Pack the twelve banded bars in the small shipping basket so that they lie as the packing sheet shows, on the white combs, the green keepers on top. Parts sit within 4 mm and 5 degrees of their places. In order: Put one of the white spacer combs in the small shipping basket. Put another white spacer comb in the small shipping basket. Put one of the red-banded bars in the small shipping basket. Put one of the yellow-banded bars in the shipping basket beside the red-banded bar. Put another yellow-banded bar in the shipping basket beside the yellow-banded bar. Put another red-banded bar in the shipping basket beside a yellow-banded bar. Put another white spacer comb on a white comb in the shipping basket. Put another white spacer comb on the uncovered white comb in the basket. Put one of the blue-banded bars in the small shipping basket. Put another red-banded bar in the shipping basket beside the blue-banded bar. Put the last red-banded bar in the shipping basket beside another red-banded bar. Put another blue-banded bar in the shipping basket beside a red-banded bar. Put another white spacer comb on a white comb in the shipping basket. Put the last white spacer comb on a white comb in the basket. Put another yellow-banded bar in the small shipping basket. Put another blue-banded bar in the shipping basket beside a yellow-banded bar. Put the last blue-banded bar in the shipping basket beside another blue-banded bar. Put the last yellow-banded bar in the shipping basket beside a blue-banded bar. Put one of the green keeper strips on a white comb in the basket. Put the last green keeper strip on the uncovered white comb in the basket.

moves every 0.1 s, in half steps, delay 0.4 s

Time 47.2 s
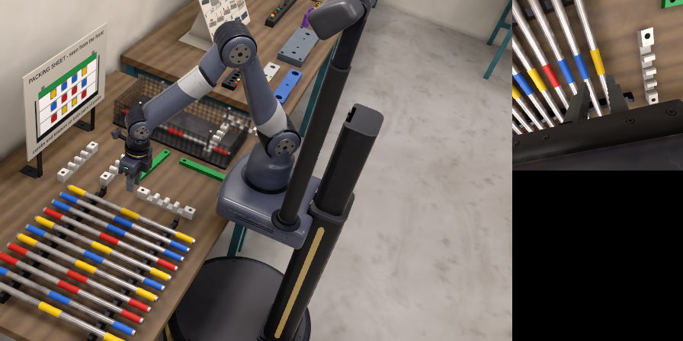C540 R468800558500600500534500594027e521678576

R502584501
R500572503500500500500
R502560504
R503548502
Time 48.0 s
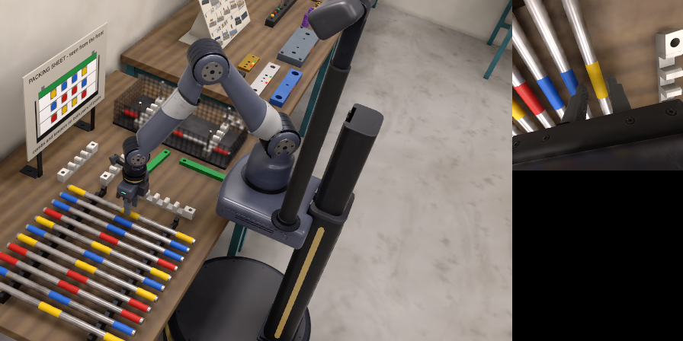C540 R468825558500600500534500594031e506691571

hold
hold
R502500501
R502500501500500500469
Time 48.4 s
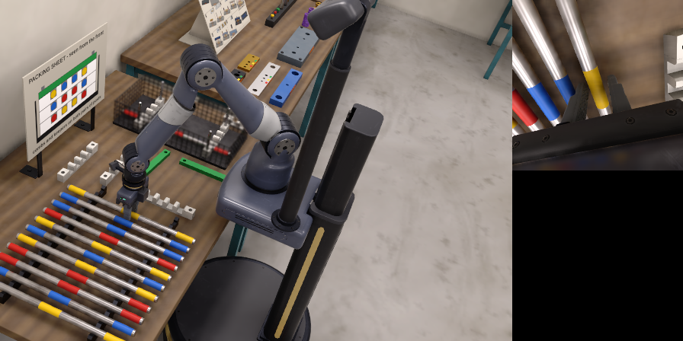C540 R468830558500600500534500594031e502696570

hold
hold
hold
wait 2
R502488501
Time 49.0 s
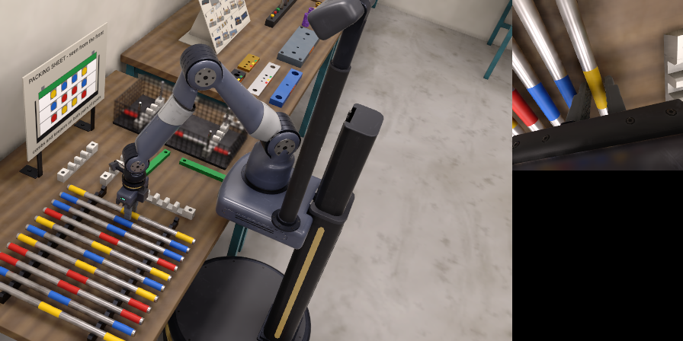C540 R468830558500600500534500594019e502696570

R502470501
R500444500
R500420500
R502414501
R502436501
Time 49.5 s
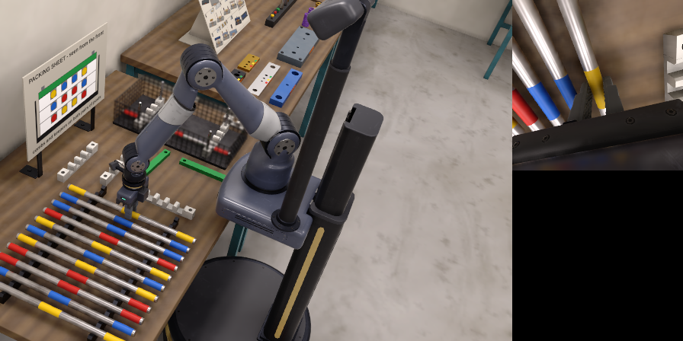C540 R468829558500600500534499594019e502695570

R502466501
R500484500
hold
hold
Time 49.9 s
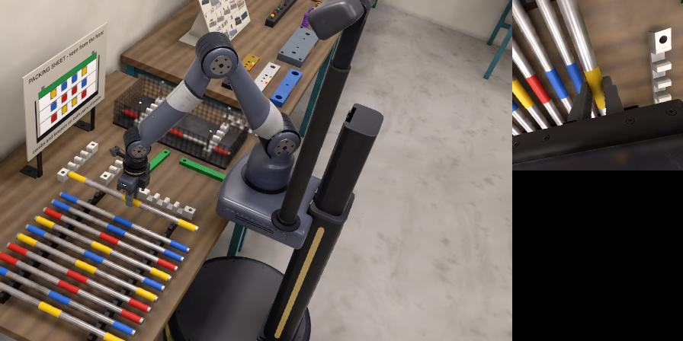C540 R468815558500600500534500594019e511687573

hold
R503476502
R504454505
R504426512
R507408525
